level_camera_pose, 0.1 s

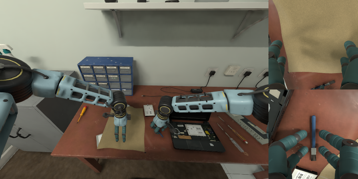R 151 554 291, 0 100 0, -87 0 -49, 21, tips 19 -19 131, 19 18 131, -19 18 131, -19 -18 131. L -67 509 273, 0 100 0, 7 0 100, 112, tips 19 66 131, 19 -66 131, -19 -66 131, -19 66 131. Base. Camera 581, 0 63 77, 100 0 0
R538639323500600500413500451021t500500500i500500500m500500500r500500500 L483627318500600500507500600112t500500500i500500500m500500500r500500500 B500500500

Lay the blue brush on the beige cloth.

R538639323500600500413500451022
